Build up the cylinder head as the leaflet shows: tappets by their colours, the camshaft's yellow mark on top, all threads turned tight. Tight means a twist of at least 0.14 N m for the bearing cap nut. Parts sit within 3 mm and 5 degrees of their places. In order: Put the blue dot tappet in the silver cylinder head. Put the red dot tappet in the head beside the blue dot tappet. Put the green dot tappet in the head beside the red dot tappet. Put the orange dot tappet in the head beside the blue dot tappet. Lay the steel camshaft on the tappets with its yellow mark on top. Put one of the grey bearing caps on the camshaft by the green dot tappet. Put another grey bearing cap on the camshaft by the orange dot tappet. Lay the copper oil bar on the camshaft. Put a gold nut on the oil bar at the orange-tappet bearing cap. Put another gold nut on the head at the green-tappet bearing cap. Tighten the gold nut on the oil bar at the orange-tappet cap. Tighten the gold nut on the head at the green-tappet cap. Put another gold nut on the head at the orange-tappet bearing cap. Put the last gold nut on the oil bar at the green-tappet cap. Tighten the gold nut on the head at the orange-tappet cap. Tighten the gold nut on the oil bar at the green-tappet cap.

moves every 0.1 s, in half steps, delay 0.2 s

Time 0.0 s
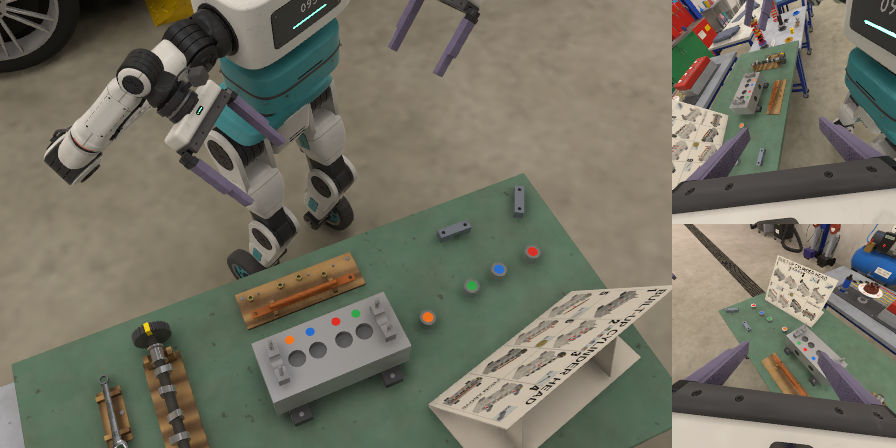C557 R467739431569568475463504407128e372750452 L539748507451567445441521578128e585735611

hold
B502500496
B509500486
B518500472
R502502496 B527499458
R500502496 B534498446
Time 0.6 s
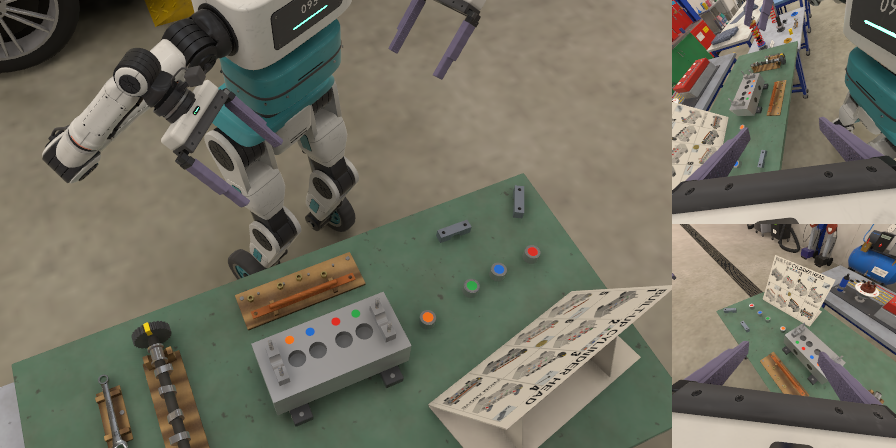C557 R465738430568568473460504408128e371750452 L539748504450567446443521579128e587735608

L498500496 B539498437
B543497430
R500500500 B545497427
B545497426
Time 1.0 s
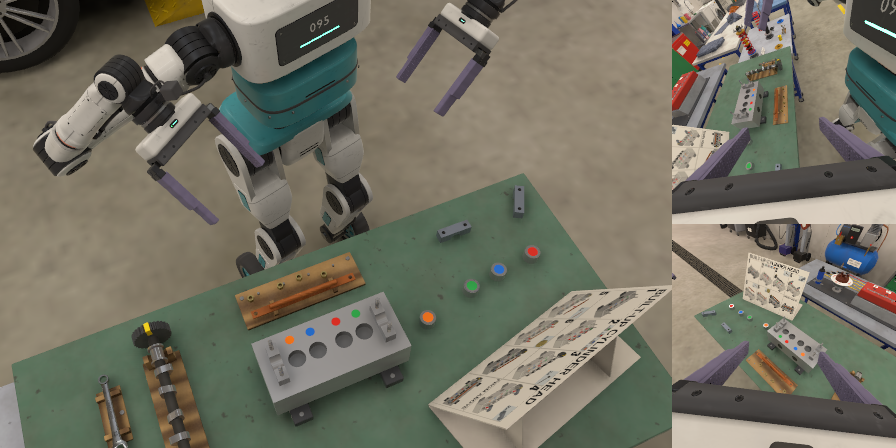C557 R453739419563568462445504417128e366751457 L539748479441567455457521588128e602735577

B544497429
B541497434
L500500500 B536498442
B529499452
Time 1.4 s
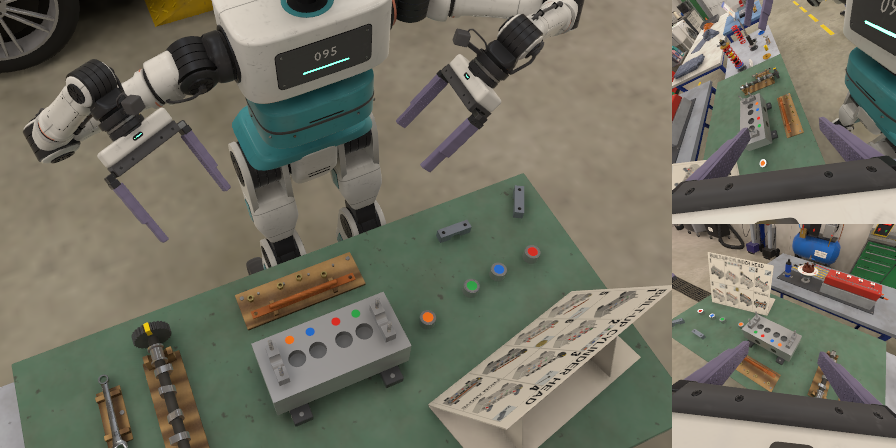C557 R436739408553568449428504431128e359751465 L533748448433567470478521595128e616735530

B522499464
B513499478
R500500500
R502500502 L502498504
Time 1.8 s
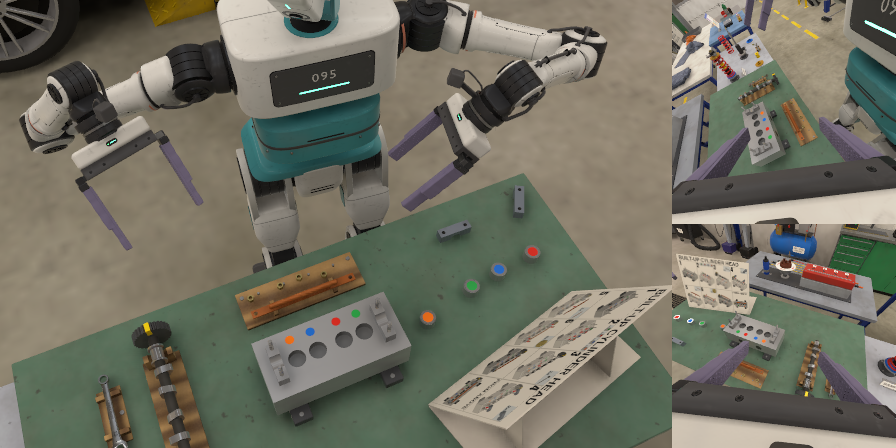C557 R424739404546568443420504441128e355751471 L526748430429567479491521597128e619735496

hold
hold
hold
hold
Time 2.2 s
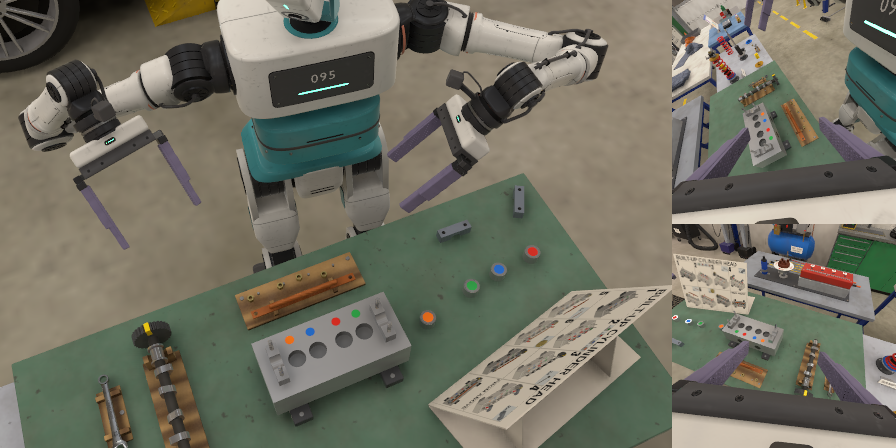C557 R424739404545568442419504441128e354751471 L526748430429567479491521597128e619735494

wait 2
L500500498498500500500
L499500492496500500500
L501502486492500499500
L502504480488500497500
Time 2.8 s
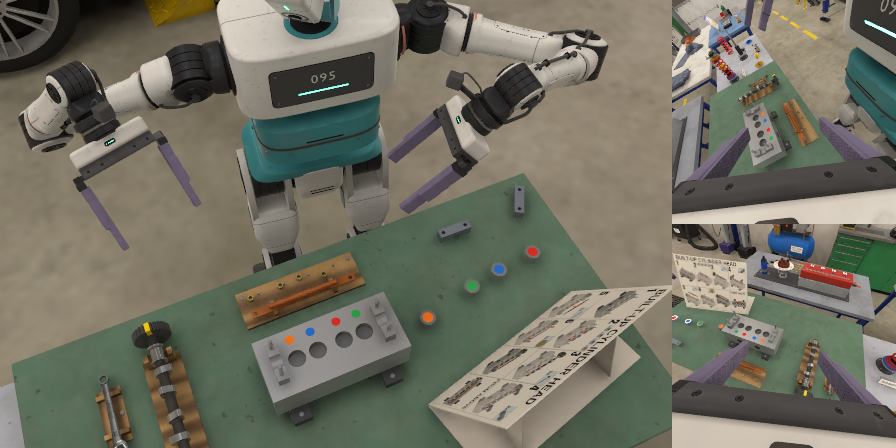C557 R424739404545568442419504441128e354751471 L526748430429567479491521597128e619735494

L502502474484500497500
L501502466480500496500
L503502458473500494500e498516494
L504500452469500494500e495520492
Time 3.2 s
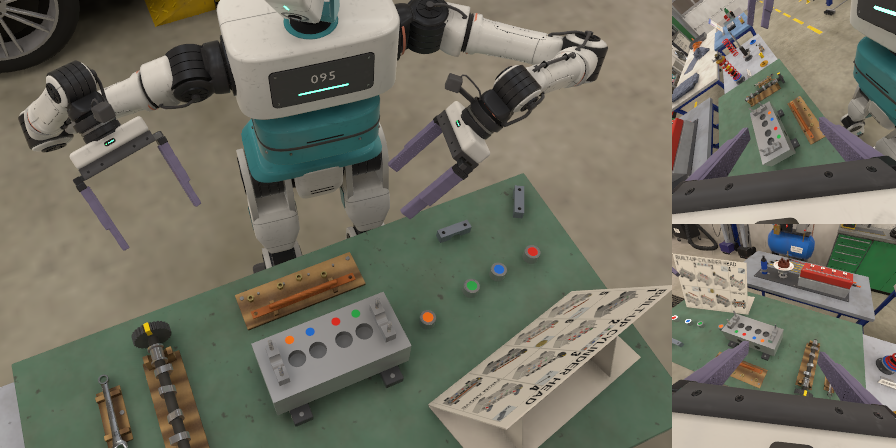C557 R424739404545568442419504441128e354751471 L526748425430566473491530595128e619736494

L506496447467500492500e498518494
L506492445463502491500e498518494
L508488441457502489500e498520498
L509486437453500488500e494522494
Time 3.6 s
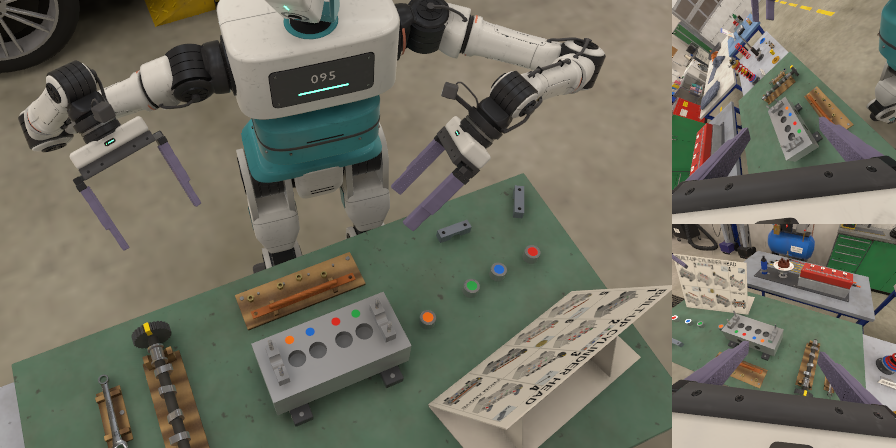C557 R424739404545568442419504441128e354751471 L527748415433562459494550586128e618739492

L511480437451500486500e494524494
L511474437449500484500e494526494
L513466439444500480500e496526498
L514460443440500478500e492530497
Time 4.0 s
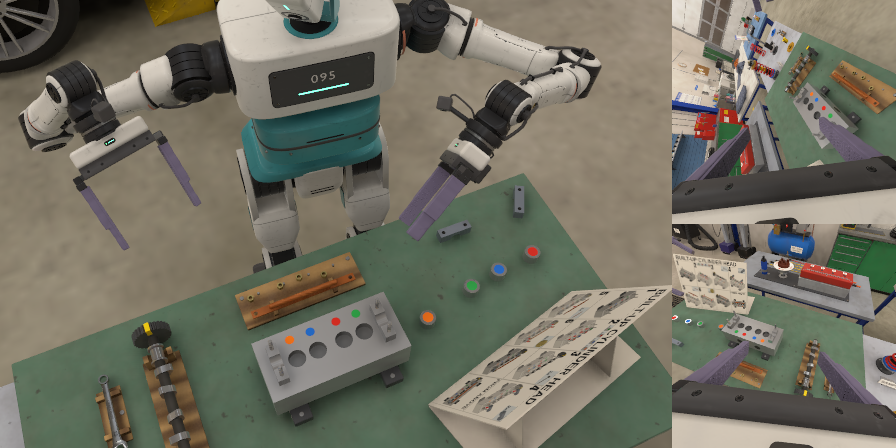C557 R424739404545568442419504441128e355751471 L529745402438551441501576564128e617744491

L514452449438500475500e494532500
L517448455436498471500e492534501
L517442463433496469500e490534501
L516438473431496467500e490538505
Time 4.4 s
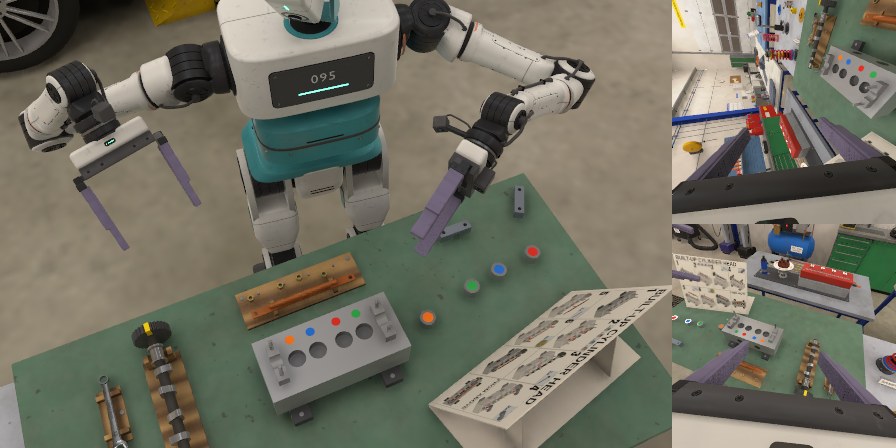C557 R424739404545568442419504441128e354751471 L532736389444530423516595525128e616750490

L517434485429494463500e488540507
L518430495429490463500
L515424509429488463500
L512424523427486461500
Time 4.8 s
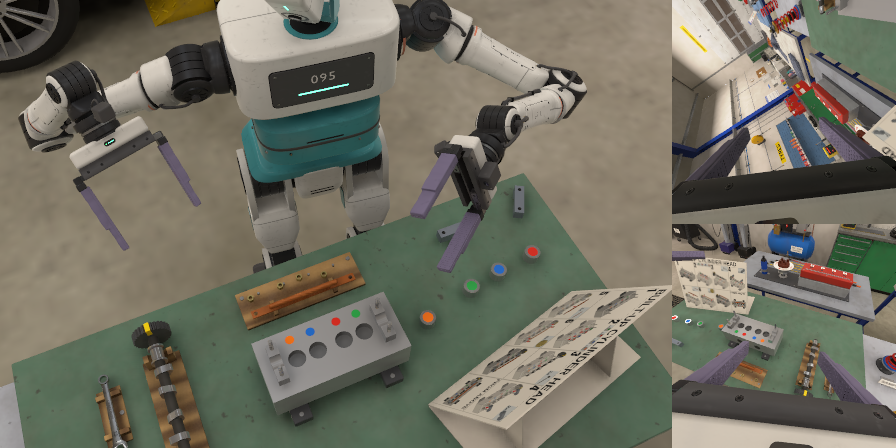C557 R424739404545568442419504441128e354751471 L535723383450500413540589477128e614758491

L509430537427486457500
L502440548428486455500
L492450559430484453500
L481466566432484451500
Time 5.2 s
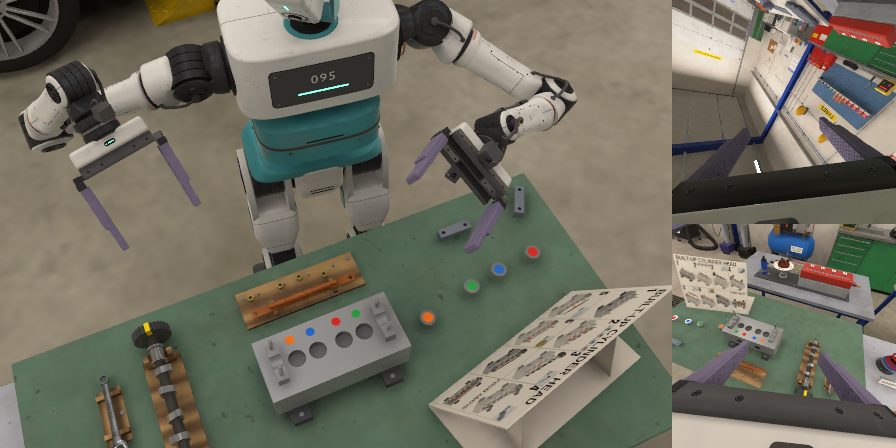C557 R424739404545568442419504441128e354751471 L538707388453468418566549443128e611765494

L471484568434484447500
L465504567436484443500e490528525
L459526563439484440500e488528525
L454548558443484436500e488528527
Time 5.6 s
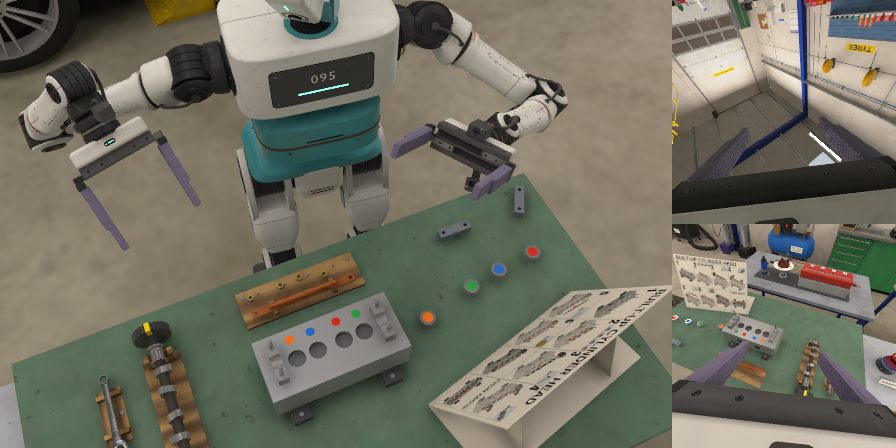C557 R424739404545568442419504441128e355751471 L535700400447449432580497440128e609772499

L456564549447484434500e488526527
L459582539451486432500e488524527
L464598529455486431500e488522529
L471612520461486429500e488520529
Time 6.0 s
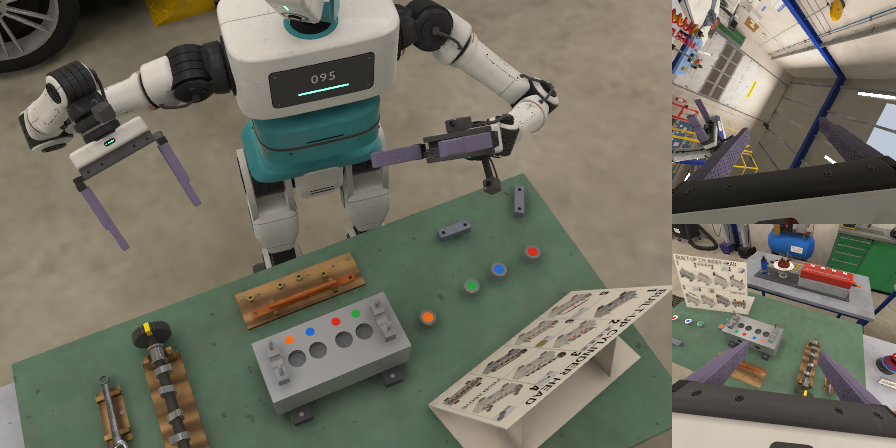C557 R424739404545568442419504441128e354751471 L525709414428453449566432468128e607778505

L483624511467486428500e488518529
L496632502470488428500e490516529
L512636497474488428500e490512529
L528638494480488427500e492510529
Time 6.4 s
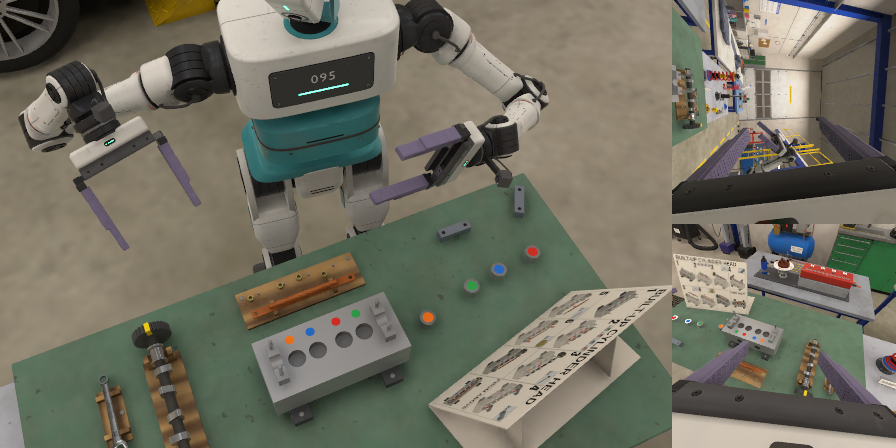C557 R424739404545568442419504441128e354751471 L519733419415481451522402500128e604782511

L542636493487490429500e492510529
L556632494491490432500e492508527
L568626495495490434500e492506529
L578618500499490436500e492506527
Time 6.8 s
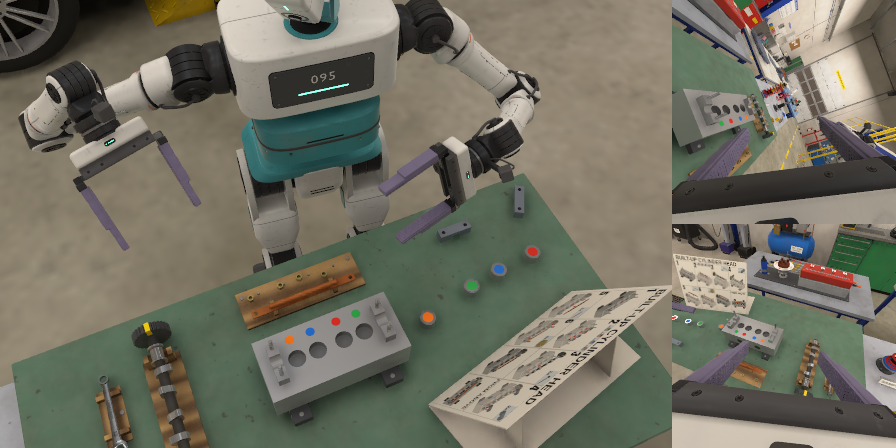C557 R424739404545568442419504441128e354751471 L524762418419518444468406515128e602785518

L585608506501490440500e490506527
L589598509506490443500e492506525
L591586515508492447500e494502521
L592576519510492451500e494502521
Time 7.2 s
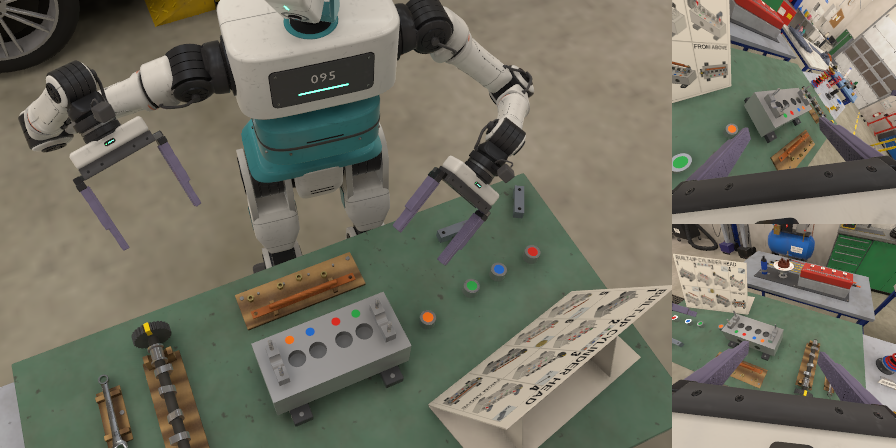C557 R424739404545568442419504441128e355751471 L540788418440551438428432514128e599787525

L590566523511490455500e493502519
L586554526511490459500e495502516
L580546528513492463500e495502514
L572538529512494467500e495500512
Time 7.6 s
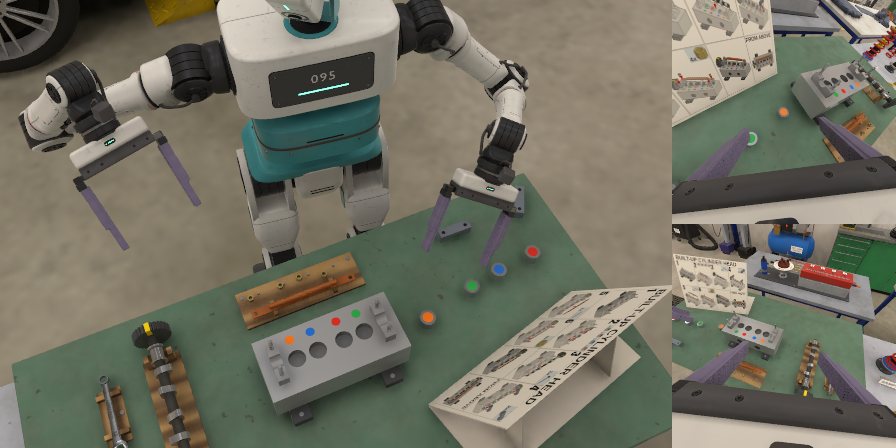C557 R424739404545568442419504441128e355751471 L560805422467572439408462505128e598788530

L564530527510494473500e495500512
L556524526510494477500e497500510
L548518522508494479500e496500506
L538514519509494483500e498500506
